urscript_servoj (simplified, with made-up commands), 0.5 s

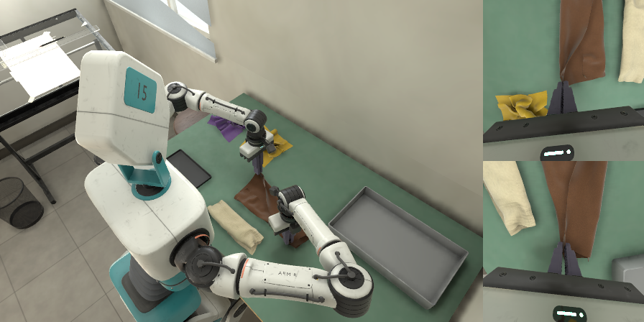R joints 103 57 -114 127 -92 76 -2, 354 -229 21, 0 0 -100, 94 -33 0, 7. L joints 97 17 -98 87 98 -84 -20, 472 37 68, 0 0 -100, -100 -1 0, 3. Torso joints 274. Base. Camera -42 -532 1025, 40 52 -76, 74 -67 -7
right: servoj([1.8043, 1.0033, -1.9822, 2.2230, -1.6034, 1.3252, -0.0357])
right: rq_move(241)
left: servoj([1.6997, 0.2894, -1.7178, 1.5233, 1.7017, -1.4677, -0.3462])
left: rq_move(250)
set_torso([0.274])
set_base([0.000, 0.000, 0.0000])

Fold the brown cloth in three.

right: servoj([1.8092, 1.0057, -1.9781, 2.2209, -1.5959, 1.3306, -0.0414])
right: rq_move(247)
left: rq_move(246)
